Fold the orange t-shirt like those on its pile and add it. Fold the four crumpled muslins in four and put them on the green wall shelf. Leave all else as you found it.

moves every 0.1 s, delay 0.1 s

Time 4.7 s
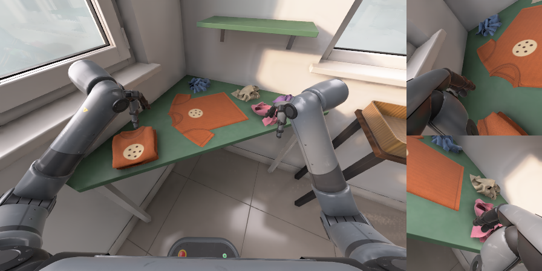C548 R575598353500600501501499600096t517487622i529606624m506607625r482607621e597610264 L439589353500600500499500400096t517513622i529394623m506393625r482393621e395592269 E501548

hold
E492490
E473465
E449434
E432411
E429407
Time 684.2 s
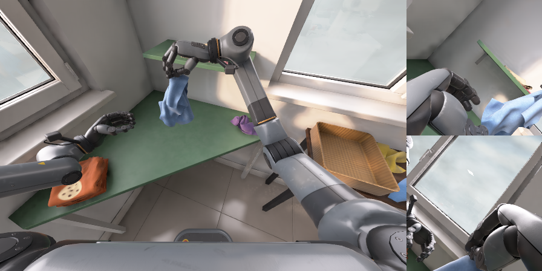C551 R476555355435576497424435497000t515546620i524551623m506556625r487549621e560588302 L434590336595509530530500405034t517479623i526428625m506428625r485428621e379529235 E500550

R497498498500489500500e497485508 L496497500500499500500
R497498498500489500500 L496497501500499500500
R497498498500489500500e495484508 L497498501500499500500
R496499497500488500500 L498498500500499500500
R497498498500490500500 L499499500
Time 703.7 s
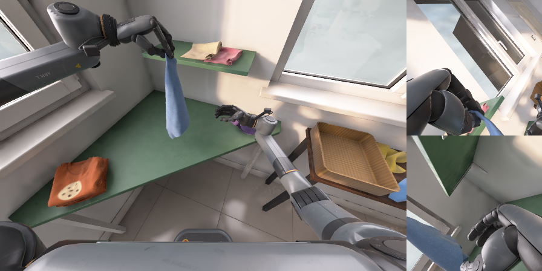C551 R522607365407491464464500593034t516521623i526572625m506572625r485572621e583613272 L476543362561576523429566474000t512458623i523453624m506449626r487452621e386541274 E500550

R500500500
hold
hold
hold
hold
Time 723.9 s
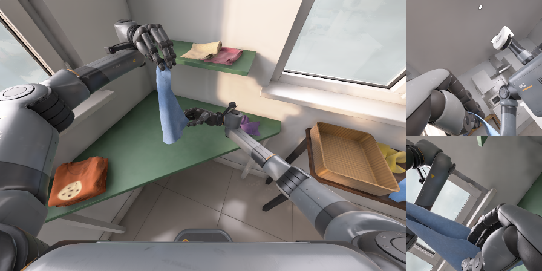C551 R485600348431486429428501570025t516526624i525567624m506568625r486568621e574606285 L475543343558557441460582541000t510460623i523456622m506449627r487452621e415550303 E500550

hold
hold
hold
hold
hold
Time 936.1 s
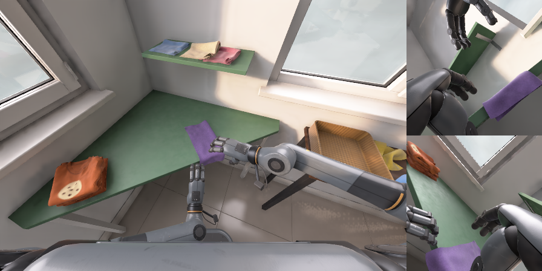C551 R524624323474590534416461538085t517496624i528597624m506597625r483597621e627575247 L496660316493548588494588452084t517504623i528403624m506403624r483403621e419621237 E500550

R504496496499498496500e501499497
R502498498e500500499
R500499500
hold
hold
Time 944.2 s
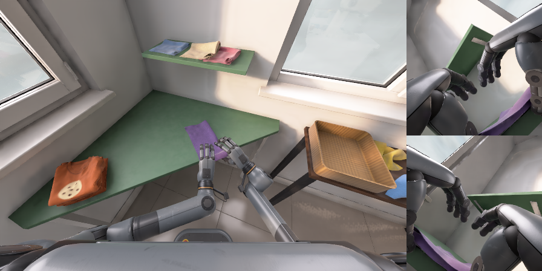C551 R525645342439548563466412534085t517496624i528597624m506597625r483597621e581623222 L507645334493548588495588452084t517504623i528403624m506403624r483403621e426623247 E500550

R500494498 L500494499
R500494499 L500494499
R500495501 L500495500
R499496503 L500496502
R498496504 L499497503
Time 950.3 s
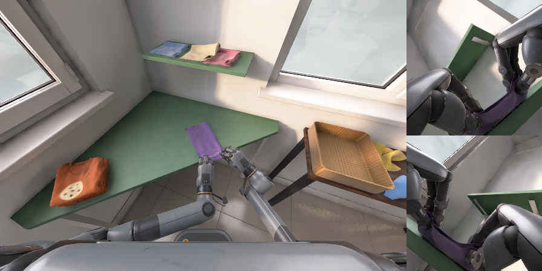C551 R527651341440547564467412534000t516536623i524549625m506549625r487548621e579622222 L506651331492548588495588452000t515462624i524450625m506449626r487453621e426622245 E500550

R500474500e501479499 L500475500e498479499
R500478500e500479499 L499478500e499479500
R500481500e500479500 L499480500e500479500
R500479500e500479500 L500479500e500479500
R500479500e500479500 L501479500e500479500
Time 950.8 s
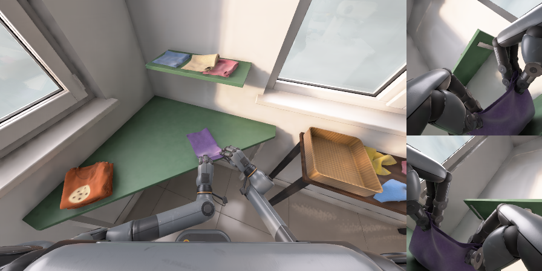C551 R527650341440547564467412534000t516536623i524549625m506549625r487548621e580622222 L505650331492548588495588452000t515462624i524450625m506449626r487453621e426622245 E500550

R500478500e500479500 L500478500e500479500
R500480500e500479500 L500480500e500479500
R500480500e500479500 L500480500e500479500
R500482500e499479500 L500481500e501479500
R500487500e498482501 L500487500e501481500
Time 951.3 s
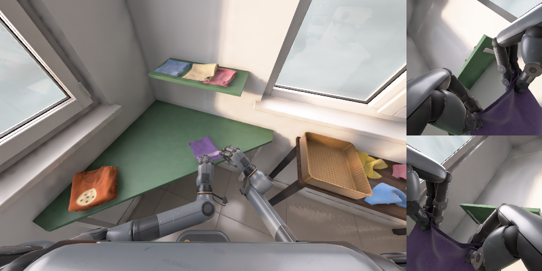C551 R527650341440547564466412534000t516536623i524549625m506549625r487548621e580622222 L505650331492548588495588452000t515462624i524450625m506449626r487453621e426622245 E500550

Re498490501 L500495499
hold
hold
hold
L500499500
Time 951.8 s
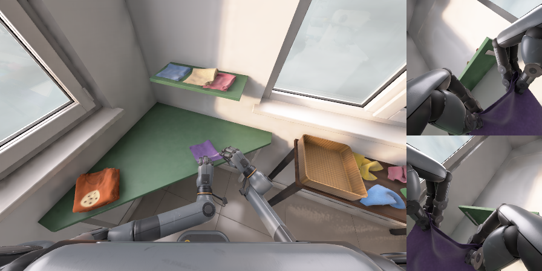C551 R527652341440547564467412534000t516536623i524549625m506549625r487548621e579623222 L505652331492548588495588452000t515462624i524450625m506449626r487453621e426623245 E500550

hold
hold
R499496500497500499500 L499497500498500499500
R498493500495500498500 L498494501495500498500
R497489499492500497500 L497489501492500497500
R496485499490500496500 L497485500490500496500
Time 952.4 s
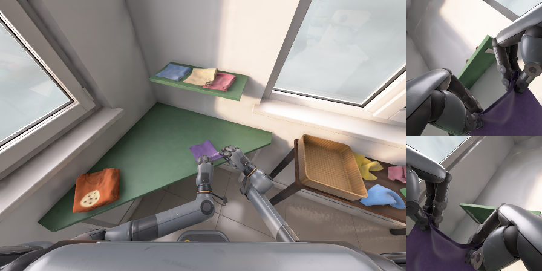C551 R526649340441554560464416540000t516536623i524549625m506549625r487548621e583622221 L505649331494554584497584446000t515462624i524450625m506449626r487453621e424623244 E500550

R496481500488499494500 L497482500488500495500
R495478500487499494500 L496480500486500494500
R496477499487499495500 L497478501487500494500
R496477499487500495500 L498477500488500495500
R497476498488500495500 L498477500489500495500e495498505
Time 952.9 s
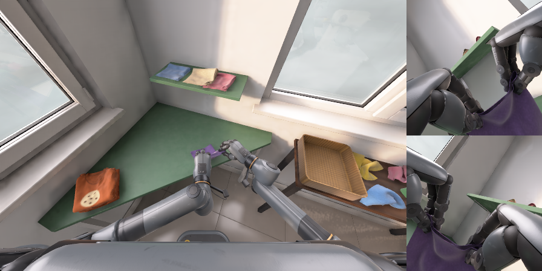C551 R524639340448572545455432558000t516537623i524549625m506549625r487548621e606610231 L503639331500572570505569428000t514462624i524450625m506449626r487453621e421622242 E500550

R497476498490499496500 L498476500490500495500
R498475498491499496500 L498475499490500496500
R499475497491500496500 L499474498491500496500
R500474496491500497500 L500473497492500497500
R500474496492500497500 L500473497493500497500
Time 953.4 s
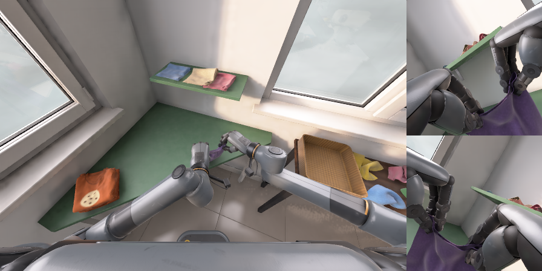C551 R524625338454583532451446569000t516537623i524549625m506549625r487548621e624584249 L503626329507583556510555417000t515462624i524450625m506449626r487453621e421621246 E500550

R501475496494500497500 L500475496494500497500
R501479496495499498500e508458515 L500478496495500498500
R500484497497499498500 L500483497497500499500
R501488498498500499500 L501488498498500499500
R500493498 L500494499
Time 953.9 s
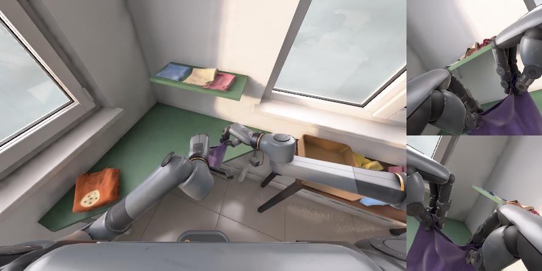C551 R524615336457587525449454573000t516537623i524549625m506549625r487548621e628564256 L504615327511586549512548413000t515462624i524450625m506449626r487453621e424622249 E500550

hold
hold
L500500500
hold
hold
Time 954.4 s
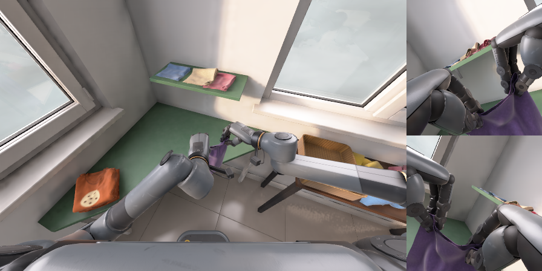C551 R524614336457587525449454573000t516537623i524549625m506549625r487548621e628564256 L504615327511587549512548413000t515462624i524450625m506449626r487453621e425622249 E500550

hold
R500500500
hold
hold
hold
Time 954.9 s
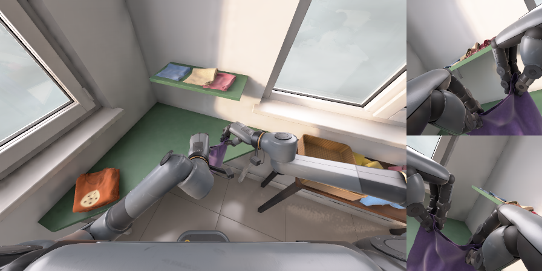C551 R524614336457587525449454573000t516537623i524549625m506549625r487548621e628564256 L504615327511586549512548413000t515462624i524450625m506449626r487453621e425622249 E500550

hold
hold
hold
hold
hold
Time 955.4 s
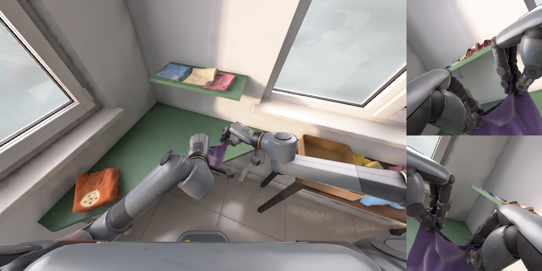C551 R524614336457587525449454573000t516537623i524549625m506549625r487548621e628564256 L504615327511586549512548413000t515462624i524450625m506449626r487453621e425622249 E500550

hold
hold
hold
hold
hold
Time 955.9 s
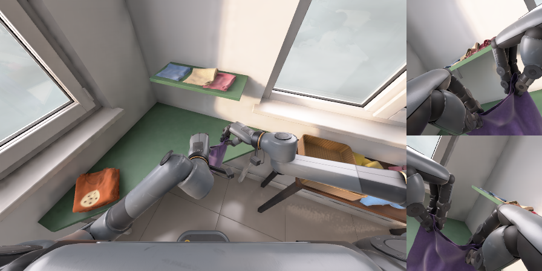C551 R524614336457587525449454573000t516537623i524549625m506549625r487548621e628564256 L504615327511586549512548413000t515462624i524450625m506449626r487453621e425622249 E500550

hold
hold
hold
hold
hold
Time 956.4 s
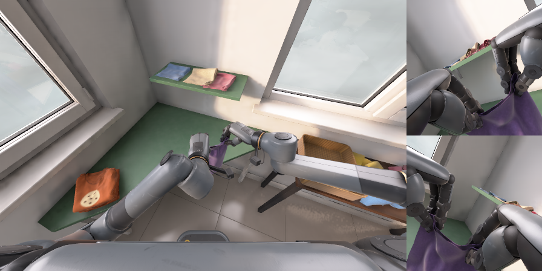C551 R524614336457587525449454573000t516537623i524549625m506549625r487548621e628564256 L504615327511586549512548413000t515462624i524450625m506449626r487453621e425622249 E500550

hold
hold
hold
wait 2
R501502498 L501502498
R502506496 L502506496
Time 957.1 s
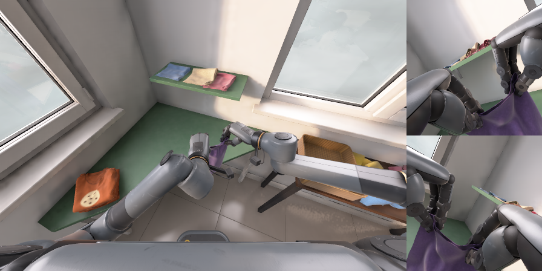C551 R524614336457587525449454573000t516537623i524549625m506549625r487548621e628564256 L504615327511586549512548413000t515462624i524450625m506449626r487453621e425622249 E500550

R502510494 L502510495
R502513494 L502514495499499501500
R501518497500500499500 L502519496
R500522500 L500522499500500500500
R499519503 L499519502
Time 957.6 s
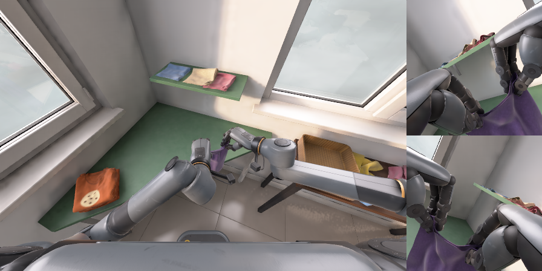C551 R525622334457587525449454573000t516537623i524549625m506549625r487548621e627571253 L505622325509587548512547413000t515462624i524450625m506449626r487453621e423622246 E500550

R498513505 L497513506
R495507511 L495506512
R493503517 L493502518
R492501523 L492501522
R491501524 L490501524
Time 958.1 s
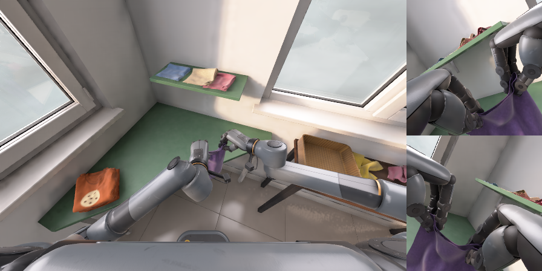C551 R523627340457587525449454573000t516537623i524549625m506549625r487548621e624575260 L502627331510587549512548413000t515462624i524450625m506449626r487453621e421621248 E500550

R491502522 L491501523
R492503520 L491503520
R493506518 L492506518
R493509517 L493509517
R493512517 L493512517
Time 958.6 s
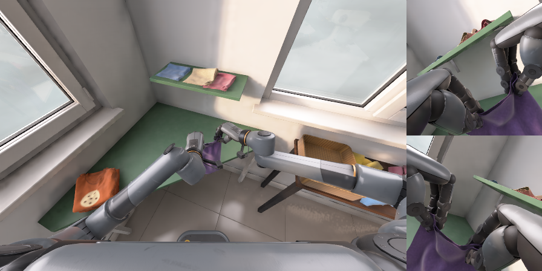C551 R518629352457587524449454573000t516537623i524549625m506549625r487548621e619579269 L497630342510587549512547413000t515462624i524450625m506449626r487453621e419619252 E500550

R493512517 L493513517
R493513517 L493513517
R493513516 L493512517
R494512516 L493512516
R494513516 L494513515
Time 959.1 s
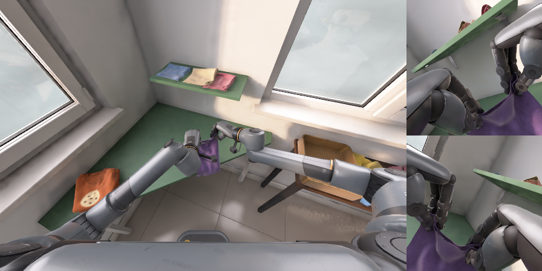C551 R514636361457587524449454573000t516537623i524549625m506549625r487548621e612585275 L494636351510587549512548413000t515462624i524450625m506449626r487453621e418618255 E500550

R494514516 L494513516
R494513515 L494513516
R494513515 L493514515
R494514515 L494515514e503501502
R494515514 L494514514
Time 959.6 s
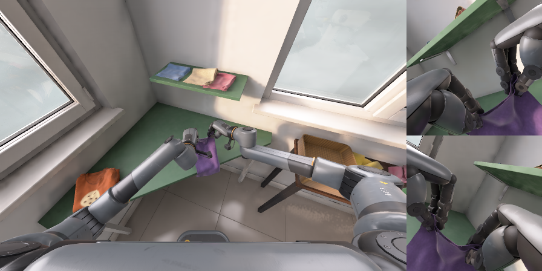C551 R511644369457587524448454573000t516537623i524549625m506549625r487548621e604591280 L490644360510587549512547413000t515462624i524450625m506449626r487453621e419617257 E500550

R495515514 L494515514
R495515514 L494515515
R494515514 L495515514
R494515514 L495515514
R495515514 L495515513
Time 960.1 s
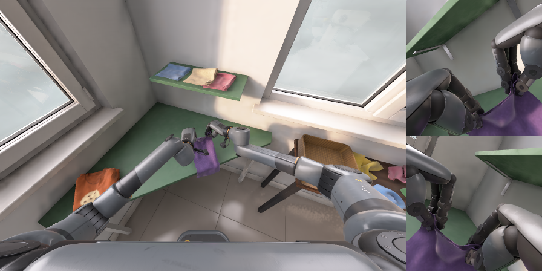C551 R508652377457587524449454573000t516537623i524549625m506549625r487548621e594597283 L487652368510587549512548413000t515462624i524450625m506449626r487453621e420616261 E500550

R495515513 L494515513
R495516513 L494516513
R495514512 L495514512
R496512510 L496512509
R497510507 L497509507
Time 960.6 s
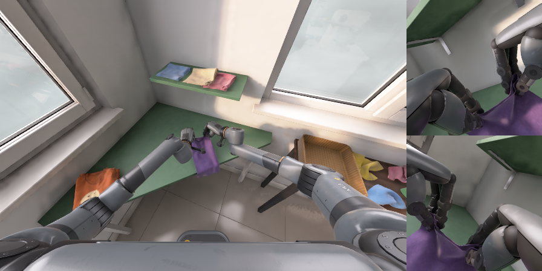C551 R505660384457587524449454573000t516537623i524549625m506549625r487548621e584601286 L484661375510587549512547413000t515462624i524450625m506449626r487453621e423616264 E500550

R498507505 L498506505
L499503502
L500501500
R500500500
hold
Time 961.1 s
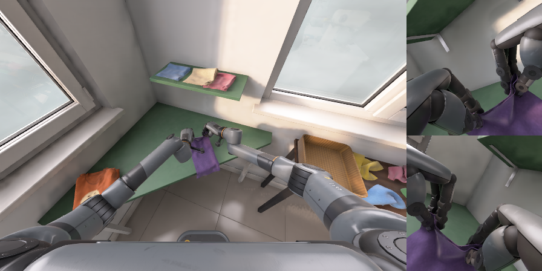C551 R504663386457587524449454573000t516537623i524549625m506549625r487548621e581602286 L483663377510587549512548413000t515462624i524450625m506449626r487453621e423616265 E500550

hold
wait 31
R500500501 L499500501
R499500502 L499500502
R498499503 L498500503
R498499504501500501500 L498500504
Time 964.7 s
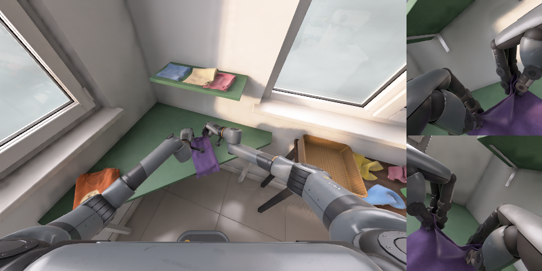C551 R504663387457587524449454573000t516537623i524549625m506549625r487548621e580602287 L483663377510587549512548413000t515462624i524450625m506449626r487453621e423616266 E500550

R498500504 L498499504
R498500503 L498499503
R498499503 L498500503
R498500502 L498500503
R499500502
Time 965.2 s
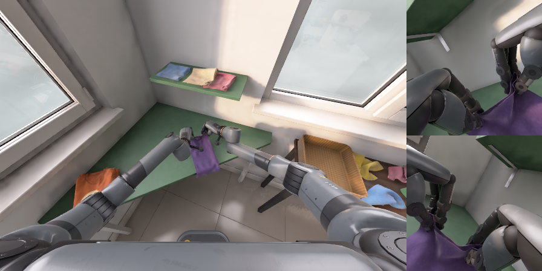C551 R503662388456586525449453572000t516537623i524549625m506549625r487548621e577602288 L482663379510587549512548413000t515462624i524450625m506449626r487453621e423615267 E500550

hold
hold
hold
hold
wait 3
R501499497 L501498497
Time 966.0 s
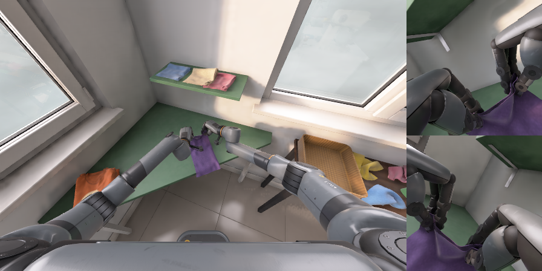C551 R503662389456586525449453572000t516537623i524549625m506549625r487548621e577602288 L482663379510587549512548413000t515462624i524450625m506449626r487453621e423615267 E500550

R502497493 L503497494
R504496489 L504496490
R505496486 L505495486
R506497482501500500500 L506496482501500501500
R506496481501500501500 L507497481502500501500
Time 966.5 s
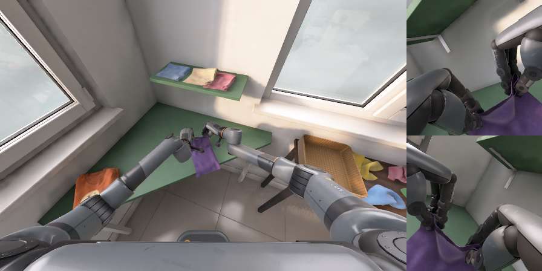C551 R504661384457586525449453572000t516537623i524549625m506549625r487548621e584603283 L484661374510587549512548413000t515462624i524450625m506449626r487453621e422616263 E500550

R507497480501500501500 L507497480e501507483
R507498480502500501500 L507498481502500500500
R506499480502500501500 L507499481502500501500
R506500481502500501500 L507500480502500501500
R506501481502500501500 L507501481503500501500
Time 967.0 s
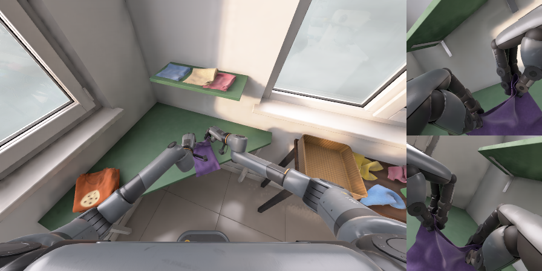C551 R508660373455585528450450571000t516537623i524549625m506549625r487548621e592607273 L487660364508585552511551415000t515462624i524450625m506449626r487453621e422620254 E500550

R507502481503500501500 L507503481503500501500
R506504481504500502500 L507505480504500502500
R506507481505500502500 L506507480505500502500
R506509481505500502500 L507509481505500502500
R506510481505500503500 L506510482505500502500
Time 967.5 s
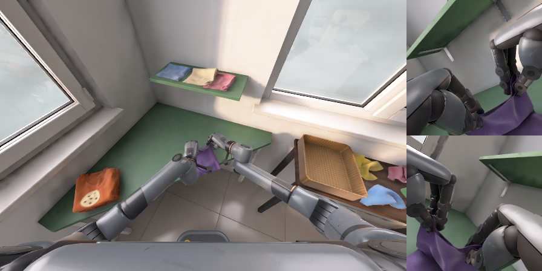C551 R512663363453582534452444567000t516537623i524549625m506549625r487548621e592615258 L491663354506581558509557419000t515462624i524450625m506449626r487453621e424622245 E500550

R506510483506500503500 L506511482506500503500
R506511483506500503500 L506512482506500503500
R505513484506500503500e481514471 L506513483506500502500
R505514484506501502500 L505514484506500502500
R505515484507501502500 L505515485507500503500
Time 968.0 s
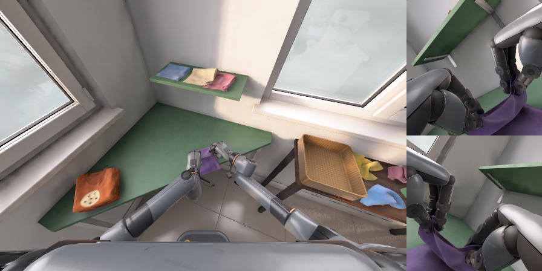C551 R515669354449575542455435561000t516537623i524549624m506549625r487548621e584622242 L494669345502575566506566425000t515462624i524450625m506449626r487453621e428624237 E500550

R505515485507500503500 L505515485507500503500
R506516485506500503500 L505515484507500503500
R506515486506500503500 L505514485507500503500
R504513487506500503500 L505512487506500503500
R503511489506500502500 L504511489505500502500
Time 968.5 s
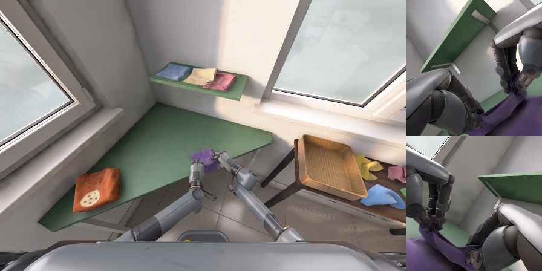C551 R517676346445566551459425552000t516537623i524549624m506549625r487548621e576625234 L497676337498566575502575434000t514462624i524450625m506449626r487453621e432626235 E500550

R503509492504500502500 L503509491504500501500
R502507494503500501500 L503506494503500501500
R501503497 L502503497502500501500
L500501499
hold
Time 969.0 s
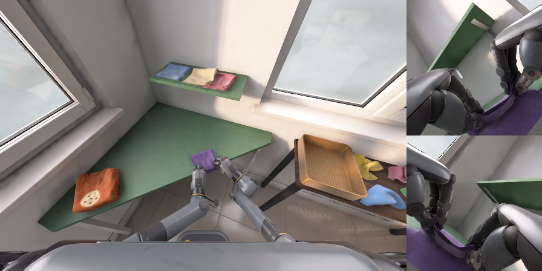C551 R518680342444562555460421548000t516537623i524549624m506549625r487548621e574626233 L498680333497561579500579439000t514462624i524451625m506449626r487453621e434626235 E500550

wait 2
R500500500
hold
L500501499
R500501499500500501500
R501501498501500501500 L501501497501500500500
R501501498 L502502496
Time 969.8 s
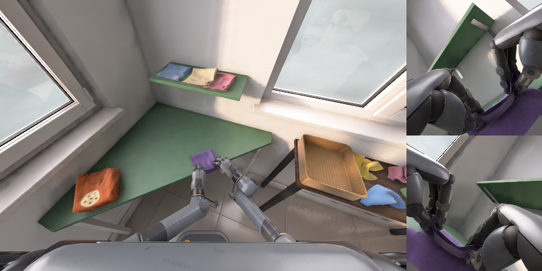C551 R519680342443561556461421547000t516537623i524549624m506549625r487548621e573626233 L498680333497561579500579439000t514462624i524451625m506449626r487453621e435626235 E500550

R502502498501500501500 L502502495501500501500
R502503498502500501500 L502502495502500501500
R502503497 L502503495
R501502497501500501500 L502503496501500501500
R501502497501499501500 L502502496501499501500
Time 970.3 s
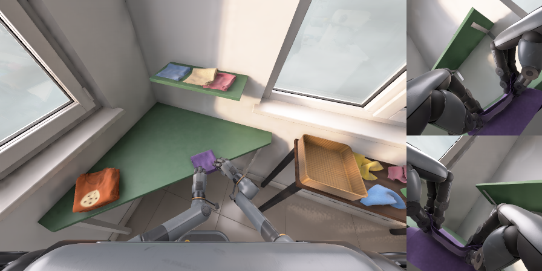C551 R519681341443559557462419545000t516537623i524549624m506549625r487548621e573626233 L499681330496559581499581441000t514462624i524451625m506449626r487453621e436626234 E500550

R501502498 L502501496
R502502499501500500500 L502501497501500500500
R501501499 L501502498
R500500499501500500500 L500501499
hold
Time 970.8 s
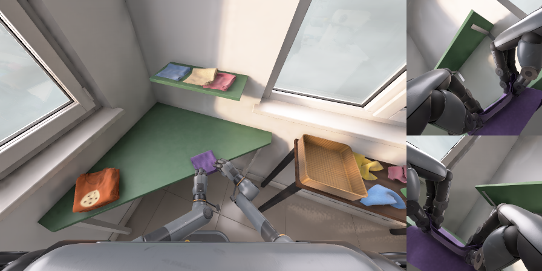C551 R520682340442557558463418544000t516537623i524549624m506549625r487548621e572626233 L500682329495558581499581442000t514462624i524451625m506449626r487453621e437626234 E500550

hold
hold
R499499501499500500500 L499499500
R499497502498500499500 L499497502499500499500
R499495503497500498500 L499495503497500499500
R499496503497500498500 L499495504497500499500
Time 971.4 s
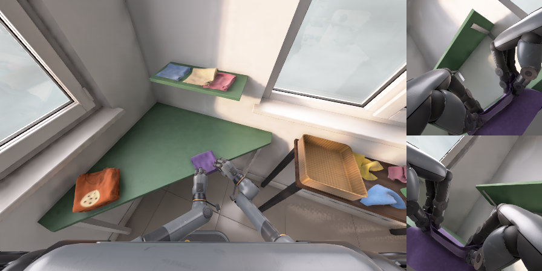C551 R520681341443560556461420546000t516537623i524549624m506549625r487548621e573626232 L500681330496560580500580440000t514462624i524451625m506449626r487453621e436626233 E500550

R498496504497500499500 L498496504497500499500
R498497504497500499500 L498496504497500498500
R498497504497500498500 L498497504496500498500
R498498504496500498500 L498499505496500499500
R498499504496500499500 L498500505497500499500
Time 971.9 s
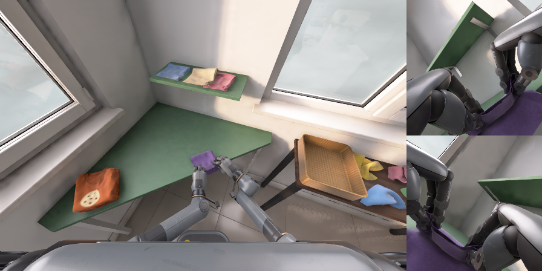C551 R519679343445565552459424551000t516537623i524549624m506549625r487548621e576625233 L499679332497565576502576435000t514462624i524451625m506449626r487453621e434626232 E500550

R498499505497500499500 L498500505497500498500
R499500505497500498500 L497499505496500498500
R498500504496500498500 L497499505496500499500
R498500504496500498500 L498499506497500499500
R498499504497500499500 L498500506497500498500
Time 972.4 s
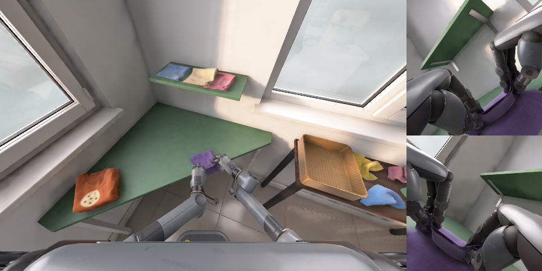C551 R518679345447570548457429556000t516537623i524549624m506549625r487548621e578625236 L497679335499569572504572431000t514462624i524451625m506449626r487453621e434626233 E500550

R499499504497500499500 L499500505497500498500
R499500503497500499500 L498499503497500499500
R499500502498500499500 L499500502
R499501501499500499500 L499502501498500499500
R499503501499500499500 L500503501498500499500
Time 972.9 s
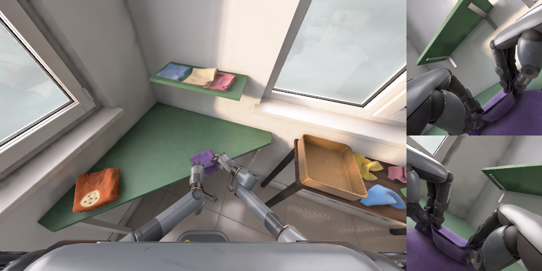C551 R517680346448573545455432559000t516537623i524549624m506549625r487548621e579624238 L497680336501573569505569427000t514462624i524450625m506449626r487453621e433626233 E500550

R500505501498500499500 L500504501
R500505501 L499505501499500500500
R500505500499500500500 L499506500
R499506500 L500506500499500499500
R500506500 L500506500
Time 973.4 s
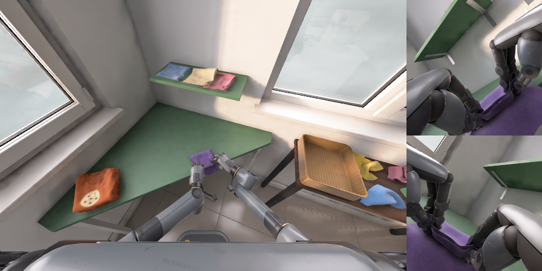C551 R517682347449574543455434560000t516537623i524549624m506549625r487548621e579624239 L497682337502574567506567426000t514462624i524451625m506449626r487453621e434626234 E500550

hold
R500500500 L500499500
hold
hold
hold
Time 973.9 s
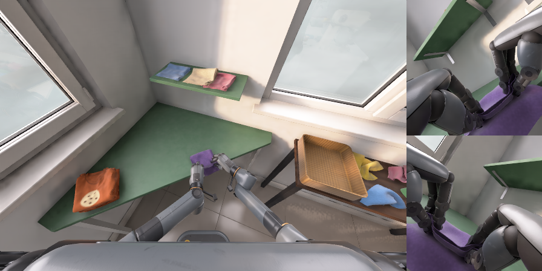C551 R517682347449574543455434560000t516537623i524549624m506549625r487548621e578624239 L497682336502574567506567426000t514462624i524451625m506449626r487453621e434626233 E500550

hold
hold
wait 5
R501501501 L499501501
L499501502
R500501502 L499501503
